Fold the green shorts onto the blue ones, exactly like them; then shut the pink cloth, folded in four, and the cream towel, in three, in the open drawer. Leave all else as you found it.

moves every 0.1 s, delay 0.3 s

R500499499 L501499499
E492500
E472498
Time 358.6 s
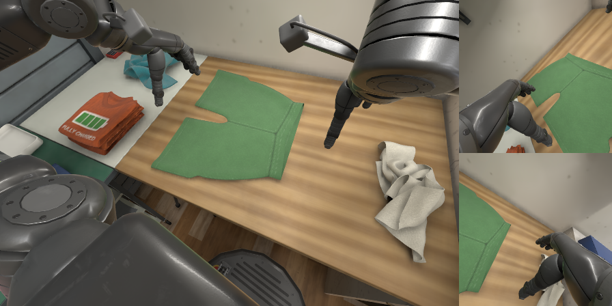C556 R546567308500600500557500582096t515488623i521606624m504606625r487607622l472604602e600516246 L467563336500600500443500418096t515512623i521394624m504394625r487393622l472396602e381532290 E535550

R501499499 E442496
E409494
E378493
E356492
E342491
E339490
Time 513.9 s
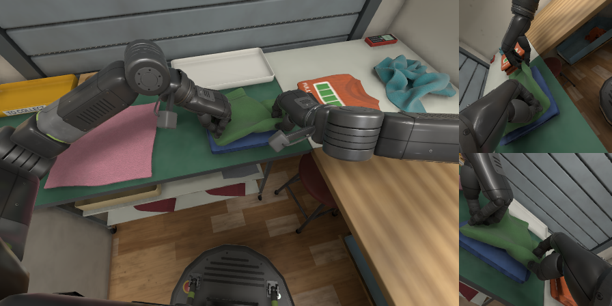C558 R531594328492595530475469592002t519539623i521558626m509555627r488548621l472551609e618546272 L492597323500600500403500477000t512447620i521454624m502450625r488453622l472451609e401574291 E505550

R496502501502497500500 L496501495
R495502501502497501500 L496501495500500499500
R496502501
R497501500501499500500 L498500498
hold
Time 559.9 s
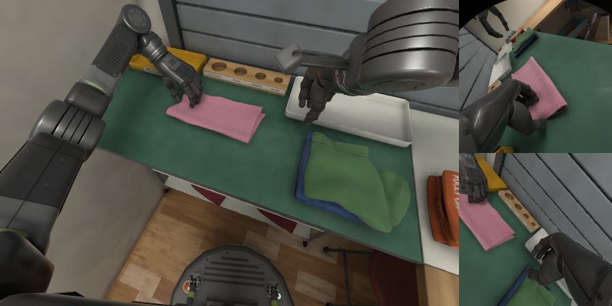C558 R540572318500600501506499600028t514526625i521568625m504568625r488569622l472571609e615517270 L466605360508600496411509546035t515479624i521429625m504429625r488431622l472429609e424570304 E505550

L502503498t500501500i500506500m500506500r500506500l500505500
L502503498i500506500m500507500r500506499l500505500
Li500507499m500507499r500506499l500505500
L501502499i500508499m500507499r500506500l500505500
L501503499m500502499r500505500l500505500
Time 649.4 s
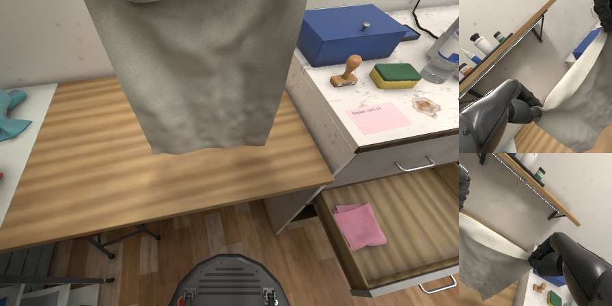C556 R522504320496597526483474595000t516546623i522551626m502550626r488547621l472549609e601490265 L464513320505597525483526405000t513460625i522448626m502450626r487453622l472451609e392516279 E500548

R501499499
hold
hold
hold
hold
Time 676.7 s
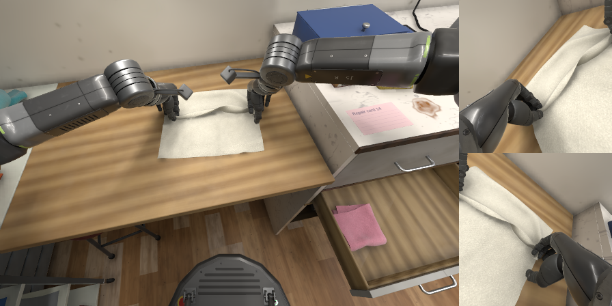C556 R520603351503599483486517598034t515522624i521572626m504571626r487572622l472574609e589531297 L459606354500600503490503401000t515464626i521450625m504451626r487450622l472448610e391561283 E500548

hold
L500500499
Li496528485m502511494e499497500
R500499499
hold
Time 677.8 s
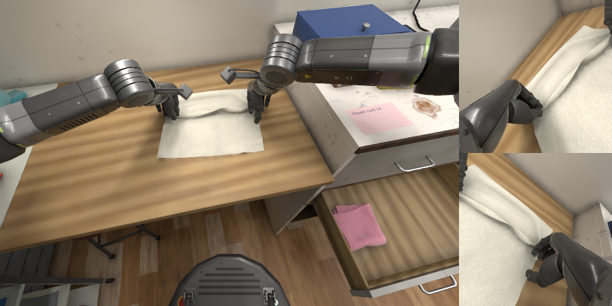C556 R520603351503599483486517598034t515522624i521572626m504571626r487572622l472574609e589531297 L459606354500600502490502401000t515461625i522449626m504454625r487453622l472451610e391560283 E500548

R501489502500500501500 L499487503492501501500
R500487504 L499486504490501501500
R500486505 L499486505489500501500
R500486505 L499486506489500501500
R501487505 L499486507489500501500
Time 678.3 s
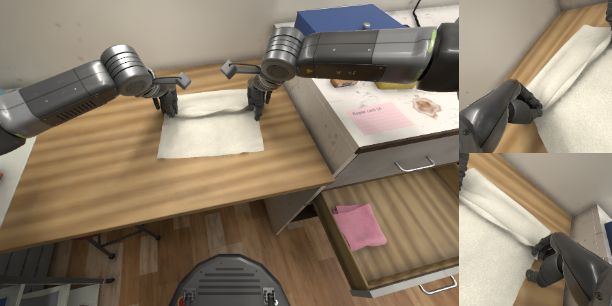C556 R520600352502599483486517598034t515522624i521572626m504571626r487572622l472574609e590530296 L458603355499600492489492401000t515461625i522449626m504454625r487453622l472451610e393557285 E500548

R501487506 L500487509490500501500
R501488507 L500488510491500501500
R500490506 L500491509492500501500
R500493504i500500499 L500493506495500501500
R500495502 L500495503497500501500
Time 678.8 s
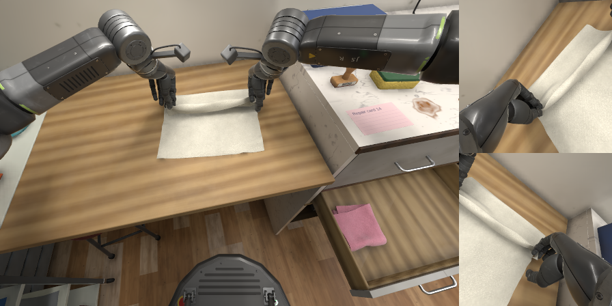C556 R520594355502598483486517597034t515522624i521572626m504571626r487572622l472574609e589528296 L458596358498596473490473404000t515460625i522449626m504454625r487453622l472451610e400553291 E500548

Ri501500499 L500497501
hold
L501499499500500500500
Ri500500501
hold
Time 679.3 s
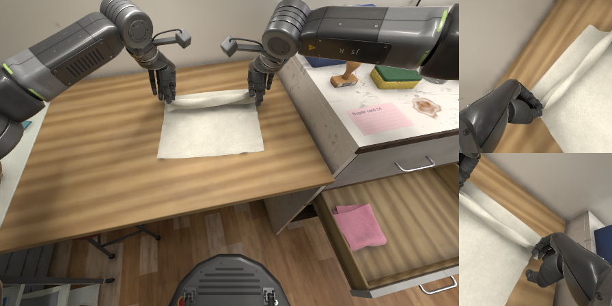C556 R520592357502599483486517598034t515522624i522571625m504571626r487572622l472574609e588527296 L458595360497595469490469405000t515460625i522449626m504454625r487453622l472451610e404551293 E500548

L500499499
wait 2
L500499498
R500499498 L500499497
R500499496 L500499495499500500500
R501499495 L500499493
R501499494 L500499491
R501499493 L499499491499500500500
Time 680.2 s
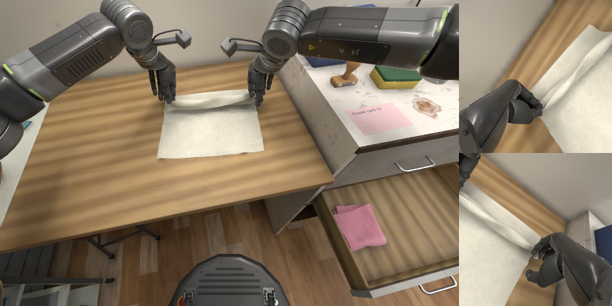C556 R520592356502599483486517598034t515522624i521571626m504571626r487572622l472574609e588527296 L458595359497595469490469405000t515460625i522449626m504454625r487453622l472451610e403552293 E500548

R500500492 L499499491
R501500492 L499499491
R500501493 L500500492499500501500
R501501493 L499500493
R500501494 L500500494498500500500
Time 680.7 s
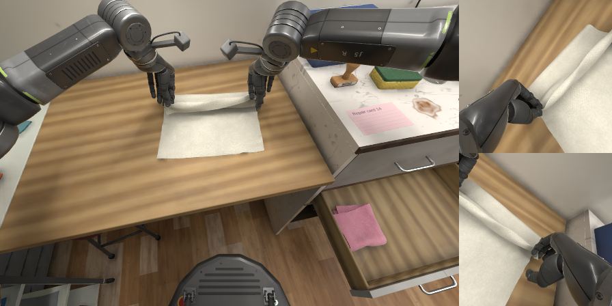C556 R520593353502599483486517598034t515522624i521571626m504571626r487572622l472574609e589527295 L457595355497595468490468406000t515460625i522449626m504454625r487453622l472451610e401552292 E500548

R501501494 L499500495
R500501494i499500500 L499501496499500500500
R501502494500501500500 L499502497
R500502495i499500499m500500499 L499505497
R501502496e499498500 L499507498
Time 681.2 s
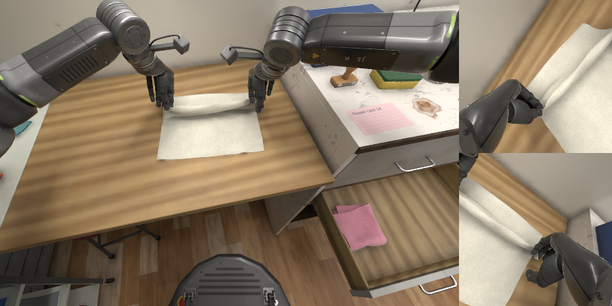C556 R520593351502599483486517598034t515522624i521571626m504571626r487572622l472574609e591527295 L457596353497594466490466407000t515460625i522449626m504454625r487453622l472451610e400552291 E500548

R500502496 L499508498e498501499
R500502496 L499507499
R500503496 L500505499501500500500
R501504496 L501504500503500500500
R501505496i500500501 L501504501503500500500
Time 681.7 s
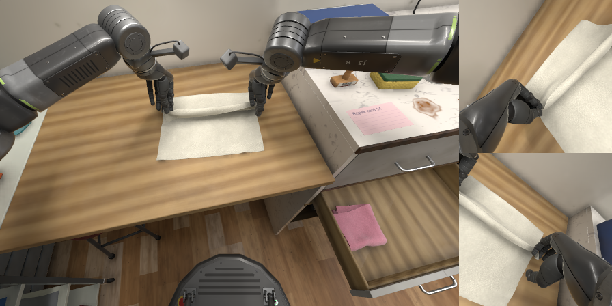C556 R520595349502598483487517598034t515522624i521571625m504571625r487572622l472574609e591527295 L456599352497594466490465407000t515460625i522449626m504454625r487453622l472451610e399553290 E500548

R501505497 L500503502503500500500
R500505498m501500501 L500503503503500500500
R500505499 L500503502503500499500
R500505499 L500503502503500499500
R501504500 L500502502503500500500
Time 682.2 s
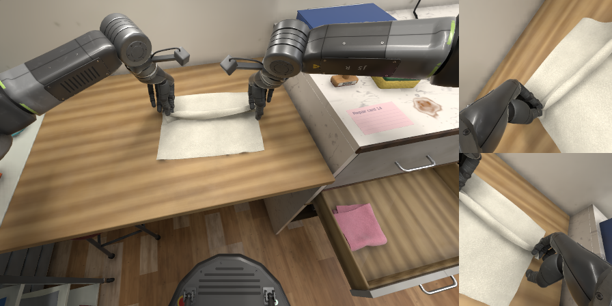C556 R520597348502599483487517598034t515522624i521571626m504571625r487572622l472574609e591528295 L456601353497595469490469405000t515460625i522449626m504454625r487453622l472451610e399554290 E500548

R501504501 L500502502504500500500
R501504502 L500502502504500500500
R501505502m499500499 L500502502504500500500
R500505502i500500499 L501502502503500500500
R500505501 L500502501503500500500
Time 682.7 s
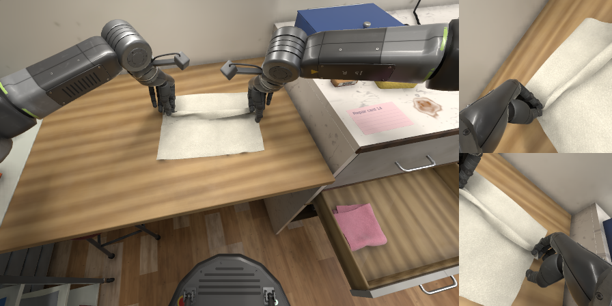C556 R520600348502599483487517598034t515522624i521571626m505571626r487572622l472574609e591529295 L456603355497597475490475404000t515460625i522449626m504454625r487453622l472451610e397555289 E500548

R500504502 L500502502504500499500
R500503502i500501500 L500501501504500499500
R500502502 L501500501
L501499501502500500500
R501500500m501500500
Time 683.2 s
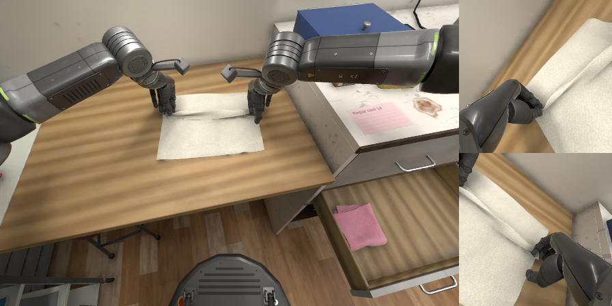C556 R520602350502598483487517598034t515522624i521571625m504572625r487572622l472574609e590531296 L456605356498598480490480403000t515460625i522449626m504454625r487453622l472451610e396557288 E500548

hold
Ri500501501 L500499499
hold
Rm500499501
hold
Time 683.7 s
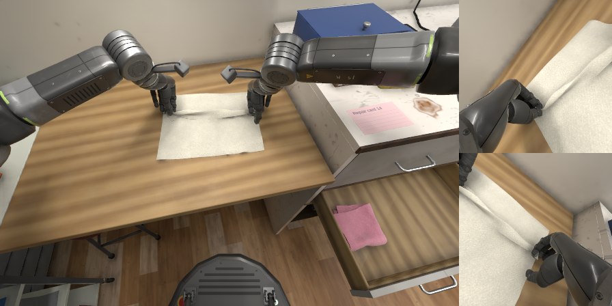C556 R520603350502599483487517598035t515522624i521572626m504572626r487572622l472574609e590531296 L456605357498598482490482402000t515460625i522449626m504454625r487453622l472451610e396557288 E500548

Ri499500500m500498500 L500500499
L500502499
L500503499
L500502499
L500502499
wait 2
Rm500499499
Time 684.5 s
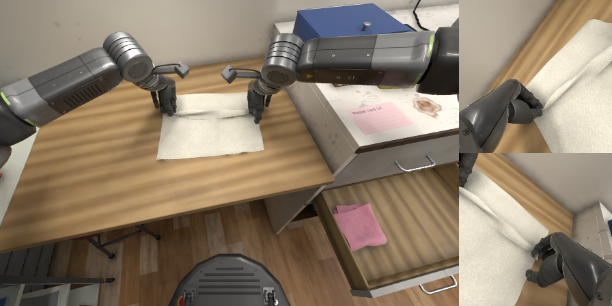C556 R520603350502599483487517598034t515522624i521571626m504571625r487572622l472574609e590531296 L456606357499598482490482402000t515460625i522449626m504454625r487453622l472451610e396557288 E500548

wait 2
R503499499
R505498499 L500501498
R507497499i500501499
R507497500m500499500
R507497500
R508497500
R508496499
R509496499i499500501
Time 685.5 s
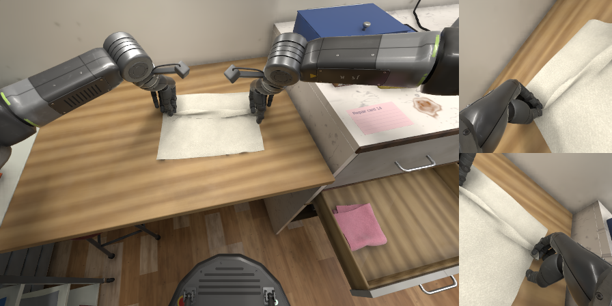C556 R522603350502599483486517598034t515522624i522571625m504572625r487572622l472574609e592531295 L456606357499598482490482402000t515460625i522449626m504454625r487453622l472451610e396557288 E500548

R509497499
R509497500i498500501
R507498500m501497499
hold
Ri497501500m501496499
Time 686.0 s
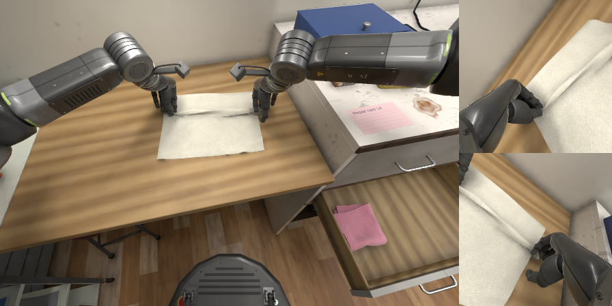C556 R525601350502599483486517598035t515522624i523571626m504573626r487572622l472574609e594530294 L457606357499598482489482402000t515460625i522449626m504454625r487453622l472451610e396557288 E500548

Rm501495499
hold
R501500499i496501499
R497499497m500495498
R492499495m500495498
R490499494
R491499495500501499500m501496499
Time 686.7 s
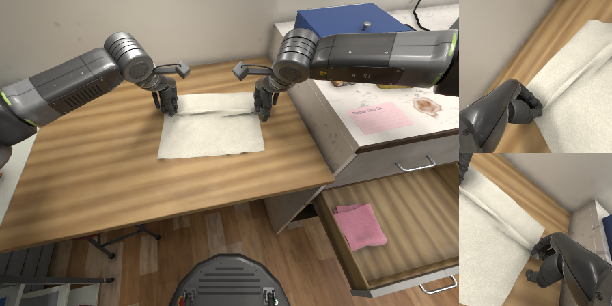C556 R524601350502599483486517597034t515522624i521571625m504572626r487572622l472574609e594530294 L457606357499598482489482402000t515460625i522448626m504454625r487453622l472451610e396557288 E500548

R495499497
Ri499502501
Ri499503501
Ri500503501
Ri502501500m500501500
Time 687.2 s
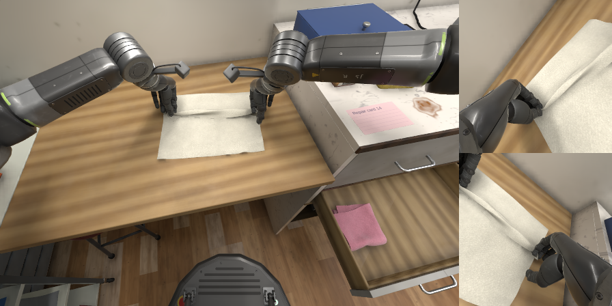C556 R521601348502598483486517598033t515522624i519570625m504570625r487572622l472574609e592530295 L457606357499598482490482402000t515460625i522449626m504454625r487453622l472451610e396557288 E500548

Rt500496501i501506502m500497498r500499499
Rt500486501i499517502m500483487r501487493l501494499
Rt500475500i496528500m501474469r502473477l505477490
Rt500471498i495528497m502477460r502471458l507467472
Rt500479497i496518496m501490469r503484456l504474459 L499501499
Rm501498481r501497473l502489463
Rm501500491r500500491l501498482
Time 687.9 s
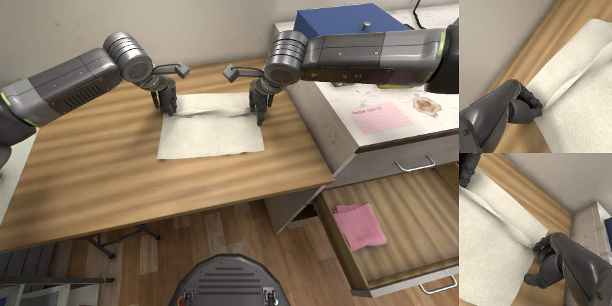C556 R521601348502598483487517598052t515504626i518593627m505548602r487550606l475557603e592530295 L456606357499598482490482402000t515460625i522449626m504454625r487453622l472451610e396557288 E500548

Rr500500495l501500494
Rm500500498l501501497
Rr500500498l500500498
Rr500500499l500500499
Rl500500499
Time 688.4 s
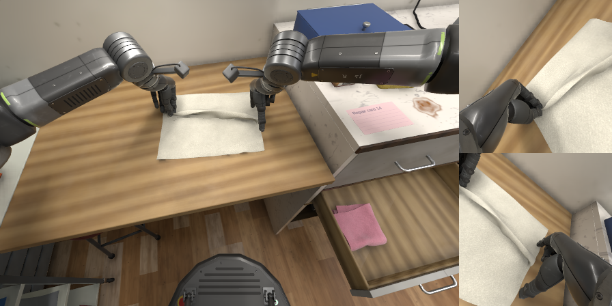C556 R521601348502598483487517598069t515488623i515602625m506543575r490540567l479539561e592530295 L456606357499598482490482402000t515460625i522449626m504454625r487453622l472451610e396557288 E500548

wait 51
R499499499t500506502i500498501 L500501499501500500500
R498499499501500500500t500513502i500493501
R497499499t500516501i500488500 L500501498502500500500
R496500499502501500500t500512500i500489500 L499501498502500500500
R496500499503501501500t500509499i500490499 L500501498504500500500
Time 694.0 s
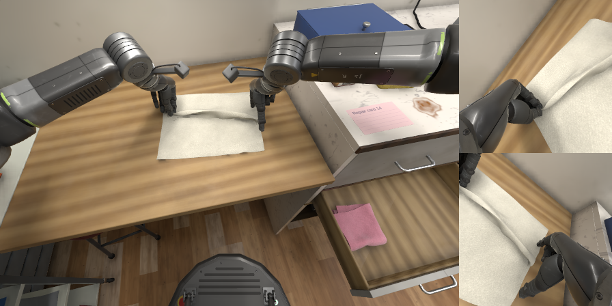C556 R521601348502599483487517598063t515494624i515599626m506543574r490540566l479539559e591530295 L456606357499599483490483402000t515460625i522449626m504454625r487453622l472451610e396557287 E500548

R495501498504501501500t500502500i500495500 L500501498504500500500
R495501498505501501500t500513500i500488500m500500499r500500499l500500499 L500501498505500500500
R495501498505501501500t500503500i500498500m500501500r499500500l501500500 L500501498505500500500
R497502499505501501500t500504500i500497500r499500500 L500501498505500500500
R498502499504501500500t501511499i501487499m500500499r500500499l500500499 L500501498505500500500
